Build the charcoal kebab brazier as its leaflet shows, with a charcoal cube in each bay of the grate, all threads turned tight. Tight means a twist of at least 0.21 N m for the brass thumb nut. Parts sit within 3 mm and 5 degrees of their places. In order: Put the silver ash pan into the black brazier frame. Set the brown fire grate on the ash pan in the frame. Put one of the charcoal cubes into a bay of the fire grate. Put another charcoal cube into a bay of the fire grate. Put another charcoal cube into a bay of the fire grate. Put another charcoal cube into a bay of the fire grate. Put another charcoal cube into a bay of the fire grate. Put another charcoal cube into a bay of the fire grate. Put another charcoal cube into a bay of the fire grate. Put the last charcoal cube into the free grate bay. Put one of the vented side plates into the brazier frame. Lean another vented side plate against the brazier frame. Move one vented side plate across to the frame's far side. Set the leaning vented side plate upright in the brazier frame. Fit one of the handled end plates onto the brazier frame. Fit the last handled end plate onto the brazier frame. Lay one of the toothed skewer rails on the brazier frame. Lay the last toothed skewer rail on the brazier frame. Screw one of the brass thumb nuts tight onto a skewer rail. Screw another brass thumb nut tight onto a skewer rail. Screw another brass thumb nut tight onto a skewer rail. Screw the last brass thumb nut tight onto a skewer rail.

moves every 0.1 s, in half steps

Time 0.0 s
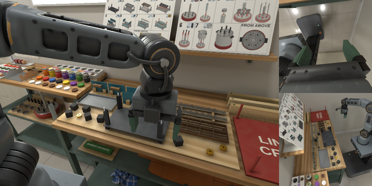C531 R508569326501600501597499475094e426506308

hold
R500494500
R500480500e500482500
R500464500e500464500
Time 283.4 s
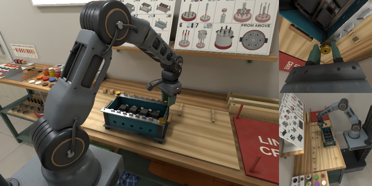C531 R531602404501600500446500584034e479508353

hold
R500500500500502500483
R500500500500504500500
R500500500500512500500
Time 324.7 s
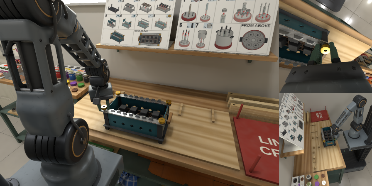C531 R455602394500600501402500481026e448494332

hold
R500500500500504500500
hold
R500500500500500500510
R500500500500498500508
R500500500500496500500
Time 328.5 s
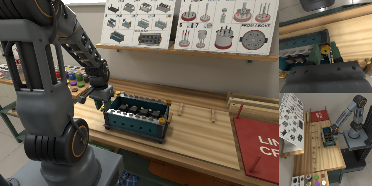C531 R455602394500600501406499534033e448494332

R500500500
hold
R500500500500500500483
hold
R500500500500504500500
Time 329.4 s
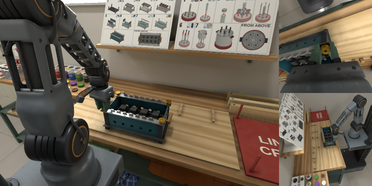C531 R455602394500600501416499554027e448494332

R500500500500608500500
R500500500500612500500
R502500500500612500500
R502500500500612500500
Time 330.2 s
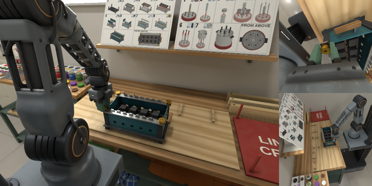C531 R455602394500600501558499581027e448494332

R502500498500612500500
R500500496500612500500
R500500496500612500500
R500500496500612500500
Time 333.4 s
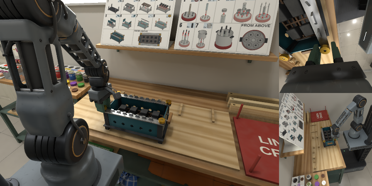C531 R455602394500600501466501406033e448494332

R500500500500388500500
R500500500500386500500
R500500500500388500500
R500500500500388500500
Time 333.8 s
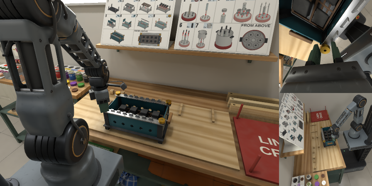C531 R455602394500600501547501411033e448494332

R500500500500388500500
R500500500498388500500
R502500500498388500500
R500500502500388500500
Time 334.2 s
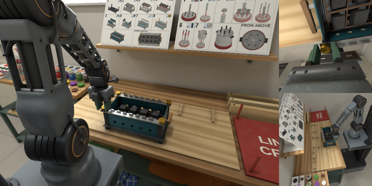C531 R455602394500600501597500474033e448494332

R500498500500390500500
R500498500500388500500
R500500500500388500500
R500500500500388500500
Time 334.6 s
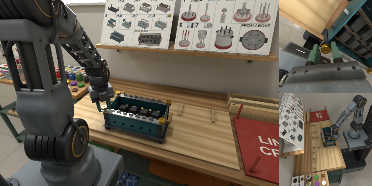C531 R455602394500600501590500544033e448494332

R500500500500388500500
R500500500500388500500
R500500500500388500500
R500500500500388500500
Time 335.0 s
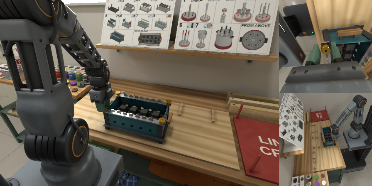C531 R455602394500600501519499598033e448494332

R500500500500388500500
R500500500500386500500
R500500500500388500500
R500500500500390500500
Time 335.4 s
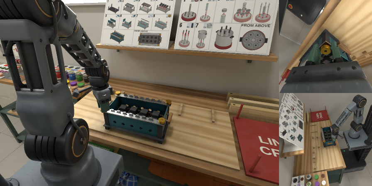C531 R455602394500600501440499580033e448494332

R502500500500388500500
R502500500500394500500
R500500500500434500500
R500500500500476500500
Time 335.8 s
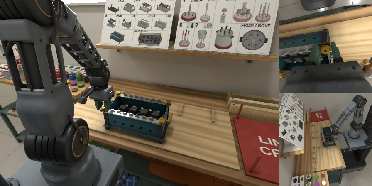C531 R455602394500600501406500533033e448494332

hold
hold
R500500500500502500483
R500500500500504500500
R500500500500512500500
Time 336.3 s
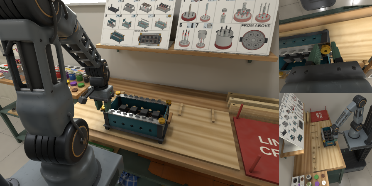C531 R455602394500600500406500533033e448494332

R500500500500526500500
R500500500500560500500
R500500500502592500500
R500500500502608500500
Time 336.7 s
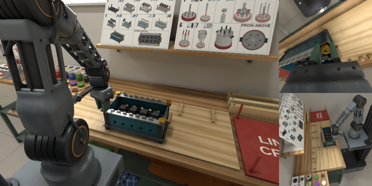C531 R455602394500600501420500560026e448494332

R500500500500612500500
R500500500500612500500
R500500500500612500500
R500500498500612502500
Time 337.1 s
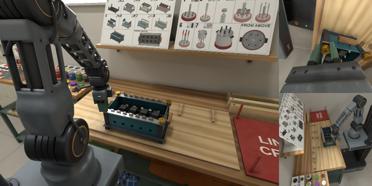C531 R455602394500600501500499600026e448494332

R500500498500612500500
R500500498500612500500
R500500498500612500500
R500500498500612500500
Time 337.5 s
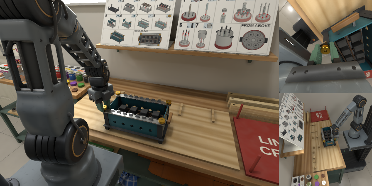C531 R455602394500600501573499568026e448494332

R500500498500612500500
R500500498500612500500
R500500498500612500500
R500500498500612502500
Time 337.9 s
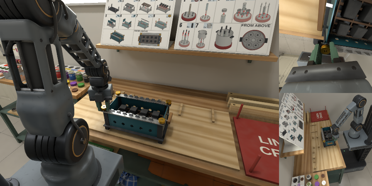C531 R455602394500600501600500492026e448494332

R500500496500612502500
R500500498500614500500
R500500498500612500500
R500500498500612500500
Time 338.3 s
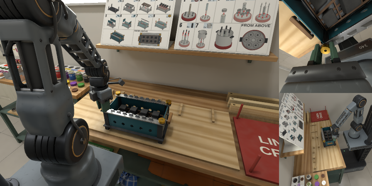C531 R455602394500600501562501422026e448494332

R500500498500612500500
R500500498500612500500
R500500498500612500500
R500500498500612500500
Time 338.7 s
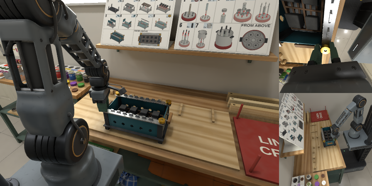C531 R455602394500600501495501400026e448494333

R500500498500612500500
R500500498500612500500
R500500498500612500500
R500500498500614500500
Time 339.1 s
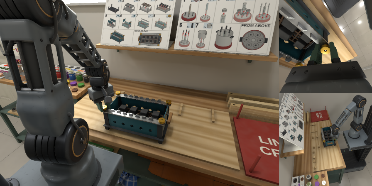C531 R455602394500600501417500444026e448494333

R500500498500606500500
R500500498500566500500
R500500498500524500500
hold
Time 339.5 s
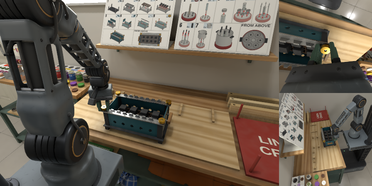C531 R455602394500600500400500491026e448494333

hold
R500500498500498500510
R500500498500496500508
R500500498500488500500
R500500498500474500500
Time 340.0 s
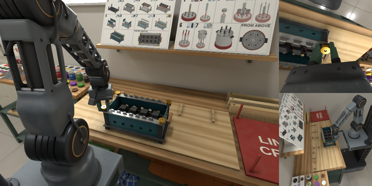C531 R455602394500600501401500488026e448494333

R500500498500438500500
R500498500502406500500
R500500500500392500500
R500500500500388500500
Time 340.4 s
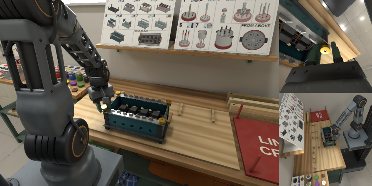C531 R455602394500600501418501443034e448494332

R500500502500388500500
R500500500500388500500
R500500500500388500500
R500500500500388500500
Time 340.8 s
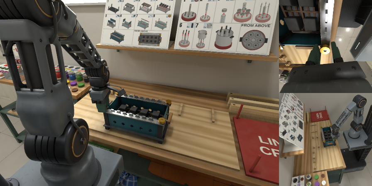C531 R455602394500600501497501400034e448494332

R500500500500388500500
R500500500500388500500
R500500500500388500500
R500500500500390500500
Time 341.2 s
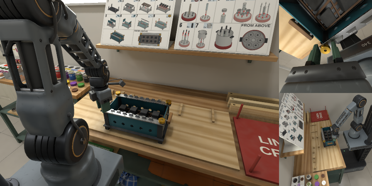C531 R455602394500600501571501430034e448494332

R500500500500388500500
R500500500500390500500
R500500500500388498500
R500498500500388498500
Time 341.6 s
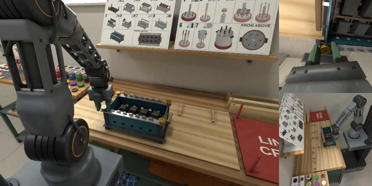C531 R455603394500600501600500504034e448494332

R500498500500388500500
R502500500500388500500
R502500500500390500500
R500500500500388500500
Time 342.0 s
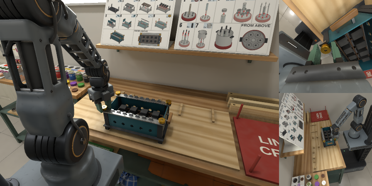C531 R455602394500600501565499576034e448494332

R500500500500388500500
R500500500500388498500
R500500500500388498500
R500500500500388500500
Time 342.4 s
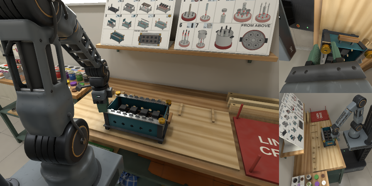C531 R455602394500600501488499599034e448494332

R500500500500388500500
R500500500500388500500
R500500500500388500500
R500500500500396500500
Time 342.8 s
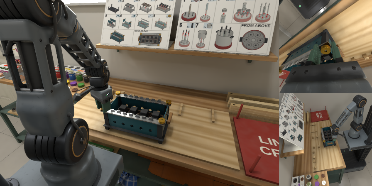C531 R455602394500600501419499559034e448494332

R500500500500434500500
R500500500500474500500
hold
hold
R500500500500502500483
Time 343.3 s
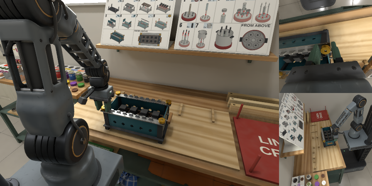C531 R455602394500600501405500532034e448494332

R500500500500504500500
R500500500500512500500
R500500500500526500500
R500500500500560500500
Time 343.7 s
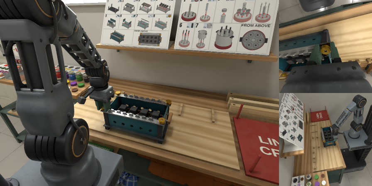C531 R455602394500600501408500538028e448494332

R500500500500592500500
R500500500500608500500
R500500500500612500500
R500500500500612500500
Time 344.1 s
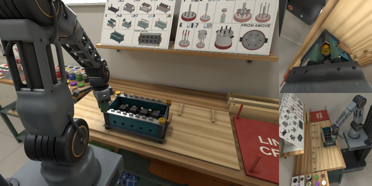C531 R455602394500600501460499592027e448494333

R500500500500612500500
R502500498500612500500
R502500498500614500500
R502500498500612500500
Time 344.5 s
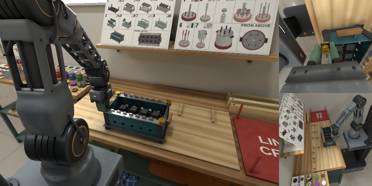C531 R455603394500600501531499595027e448494333

R500500498500612500500
R500500498500612500500
R500500498500612500500
R500500498500612500500
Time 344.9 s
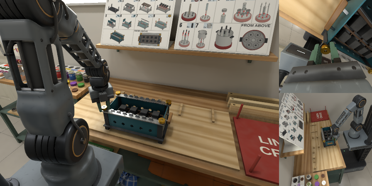C531 R455603394500600501591500542027e448494333

R500500496500614500500
R500500496500612500500
R500500496500612500500
R500500496500612500500
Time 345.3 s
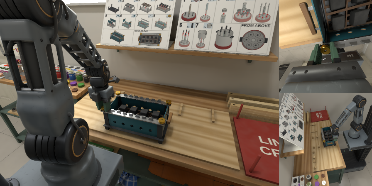C531 R455603394500600501588501453027e448494333

R500500498500614500500
R500500498500612500500
R500500498500610500500
R500500498500612500500
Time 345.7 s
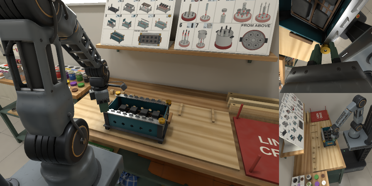C531 R455603394500600501535501406026e448494333

R500500498500612500500
R500500498500612500500
R500500498500612500500
R500500498500612500500
